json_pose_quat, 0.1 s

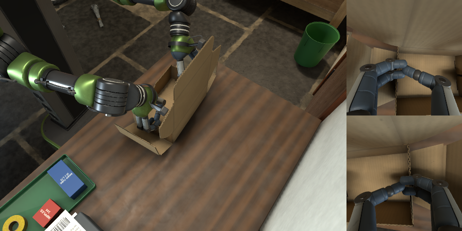R 553 -73 58, 25 9 -97, 2 -100 -8, 0, tips 0 -7 127, 12 1 127, -12 2 126. L 572 130 88, 52 -9 -85, -5 -100 8, 0, tips 0 5 128, 12 -4 130, -12 -4 130. Base. Camera 799 -376 745, -27 44 -86, 85 53 1
{"right": {"position": [0.553, -0.073, 0.058], "rotation": [0.043, -0.991, -0.003, -0.125], "gripper": 0.000, "thumb": [0.000, -0.007, 0.127], "index": [0.012, 0.001, 0.127], "middle": [-0.012, 0.002, 0.126]}, "left": {"position": [0.572, 0.130, 0.088], "rotation": [0.045, 0.961, -0.014, 0.272], "gripper": 0.000, "thumb": [0.000, 0.005, 0.128], "index": [0.012, -0.004, 0.130], "middle": [-0.012, -0.004, 0.130]}, "base": [0.000, 0.000, 0.000]}

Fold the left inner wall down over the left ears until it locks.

{"right": {"position": [0.552, -0.074, 0.050], "rotation": [0.045, -0.992, -0.003, -0.122], "index": [0.012, 0.005, 0.131], "middle": [-0.012, 0.006, 0.130]}, "left": {"position": [0.558, 0.140, 0.124], "rotation": [0.081, 0.975, -0.015, 0.208], "gripper": 0.001, "thumb": [0.000, 0.011, 0.129], "index": [0.012, -0.009, 0.130], "middle": [-0.012, -0.010, 0.131]}}
